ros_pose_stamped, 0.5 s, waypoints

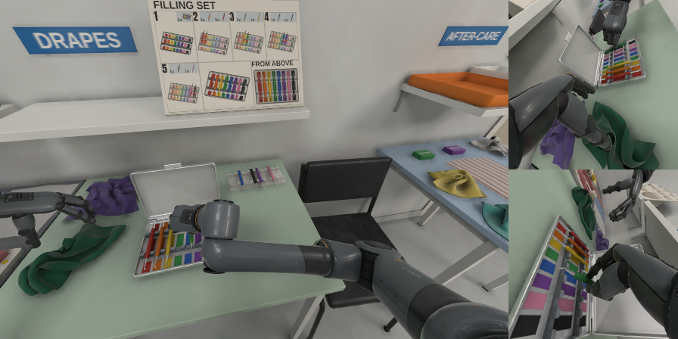R 489 130 846, 49 2 -87, 25 95 16, 0, tips 16 35 123, 24 57 125, 6 45 63, -14 43 56. L 478 429 911, -1 -1 -100, -58 82 0, 94, tips 17 9 123, 29 -102 125, 6 -102 125, -18 -102 121. Base. Head -8 38. Camera 136 -12 1322, 78 -11 -62, -14 -99 0
right_pose: {position: {x: 0.4891, y: 0.1297, z: 0.8463}, orientation: {x: 0.145, y: 0.956, z: 0.047, w: 0.249}}
right_gripper: {position: 0.0000}
right_thumb: {thumb_x: 0.0161, thumb_y: 0.0353, thumb_z: 0.1232}
right_index: {index_x: 0.0243, index_y: 0.0567, index_z: 0.1252}
right_middle: {middle_x: 0.0056, middle_y: 0.0450, middle_z: 0.0629}
right_ring: {ring_x: -0.0135, ring_y: 0.0425, ring_z: 0.0562}
left_pose: {position: {x: 0.4778, y: 0.4287, z: 0.9107}, orientation: {x: 0.303, y: -0.953, z: 0.003, w: 0.005}}
left_gripper: {position: 0.0942}
left_thumb: {thumb_x: 0.0165, thumb_y: 0.0086, thumb_z: 0.1232}
left_index: {index_x: 0.0286, index_y: -0.1017, index_z: 0.1249}
left_middle: {middle_x: 0.0056, middle_y: -0.1024, middle_z: 0.1247}
left_ring: {ring_x: -0.0175, ring_y: -0.1019, ring_z: 0.1206}
base: {forward: 0.0000, left: 0.0000, turn_left: 0.000}
head: {pan: -0.140, tilt: 0.665}

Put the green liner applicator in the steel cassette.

right_pose: {position: {x: 0.4879, y: 0.1730, z: 0.8288}, orientation: {x: 0.145, y: 0.956, z: 0.049, w: 0.250}}
right_thumb: {thumb_x: 0.0194, thumb_y: 0.0453, thumb_z: 0.1202}
right_index: {index_x: 0.0234, index_y: 0.0462, index_z: 0.1213}
right_middle: {middle_x: 0.0056, middle_y: 0.0450, middle_z: 0.0628}
right_ring: {ring_x: -0.0134, ring_y: 0.0421, ring_z: 0.0565}
left_pose: {position: {x: 0.4777, y: 0.4286, z: 0.9106}, orientation: {x: 0.303, y: -0.953, z: 0.003, w: 0.005}}
left_gripper: {position: 0.0941}
left_thumb: {thumb_x: 0.0166, thumb_y: 0.0088, thumb_z: 0.1236}
left_index: {index_x: 0.0288, index_y: -0.1017, index_z: 0.1249}
left_middle: {middle_x: 0.0056, middle_y: -0.1027, middle_z: 0.1247}
left_ring: {ring_x: -0.0177, ring_y: -0.1021, ring_z: 0.1206}
head: {pan: -0.139, tilt: 0.663}
